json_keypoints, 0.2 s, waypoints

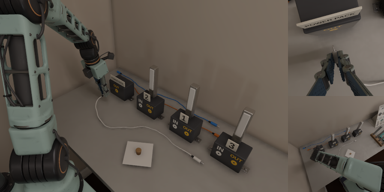R 429 252 64, 20 0 -98, -2 -100 0, 10. Camera -37 -382 643, 60 51 -62, 65 -76 1
{"arm": {"points": [404.2, 252.3, 181.4, 428.8, 267.1, 63.8, 428.3, 236.6, 63.9]}}

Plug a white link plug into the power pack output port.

{"arm": {"points": [413.9, 250.5, 174.7, 438.6, 259.7, 57.2, 438.2, 239.7, 57.2]}}
